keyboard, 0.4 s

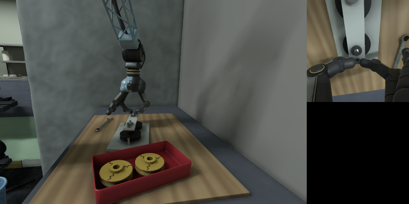R -90 202 681, 0 100 0, -99 0 10, 9, tips 0 -17 158, 30 112 167, 0 14 160, -30 113 167. Camera 299, 1 21 98, 100 -2 0

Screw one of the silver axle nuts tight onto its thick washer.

> r5 x9 index 0 -10 5 ring 0 -8 4
